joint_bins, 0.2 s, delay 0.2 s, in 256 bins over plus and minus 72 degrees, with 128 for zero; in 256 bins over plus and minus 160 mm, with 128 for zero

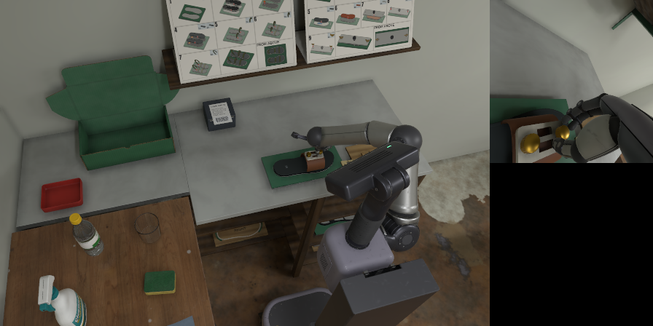R joints 149 9 33 107 -70 -65 118, 491 -95 95, 0 0 -100, 60 -80 0, 22, tips 13 22 104, 20 56 106, 5 57 105, -8 34 53. Torso joints 725. Base. Camera -339 448 1274, 57 -17 -80, -26 -97 2

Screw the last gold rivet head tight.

127 146 127 131 123 146 85 68 128 128 128 128 128 128 128 128 128 128 128 128 128 128 128 128
